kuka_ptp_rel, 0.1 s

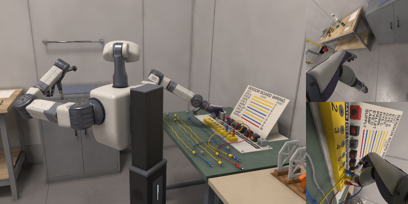R joints 100 59 107 102 -77 -1 -80, -211 -686 88, -76 30 -57, -37 -93 0, 12, tips 15 28 124, 15 66 125, 7 43 73, -10 40 66, -21 39 59. L joints 87 11 -61 89 49 -104 62, 601 -9 279, 0 0 -100, -100 0 0, 96, tips 15 12 123, 21 -106 124, 4 -106 125, -13 -107 122, -28 -104 102. Torso joints 681. Base. Camera -799 889 710, 57 -77 -29, -80 -59 0

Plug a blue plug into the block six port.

R: PTP_REL {A1 6.13, A2 -1.19, A3 -4.16, A4 0.78, A5 0.95, A6 -0.25, A7 -1.40}
R: GRIP(10.8)
R: SET_middle({middle_x 0.1, middle_y 0.1, middle_z 1.2})
L: PTP_REL {A1 0.00, A2 0.00, A3 0.00, A4 -0.09, A5 0.00, A6 0.05, A7 -0.06}
